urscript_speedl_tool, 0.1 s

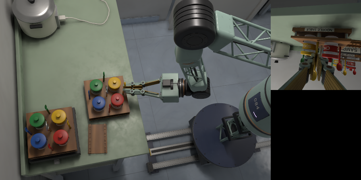R 99 1156 493, -96 28 5, -6 0 -100, 6. Camera 1267, 11 92 39, 99 -12 0

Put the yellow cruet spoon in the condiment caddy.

speedl(in_tool([0.004, 0.005, 0.001, 0.01, 0.00, -0.04]), a=5)
rq_move(249)
